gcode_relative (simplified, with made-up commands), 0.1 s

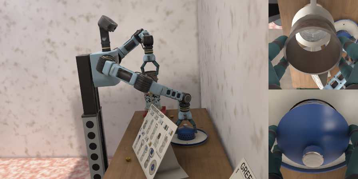R 546 -221 792, 0 0 -100, -100 9 0, 110, tips 19 -63 132, 19 63 132, -19 64 132, -19 -64 132. L 349 -53 1161, 0 0 -100, 100 -9 0, 76, tips 19 46 131, 19 -47 131, -19 -46 131, -19 46 131. Base. Camera 342 -1699 1414, -7 97 -21, 99 5 -9

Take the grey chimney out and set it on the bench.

T1 G91 G1 X-0.6 Y0.0 Z14.7 A0.0 B0.0 C0.0 S104.6
T2 G91 G1 X16.1 Y15.9 Z0.0 A0.0 B0.0 C0.0 S61.2
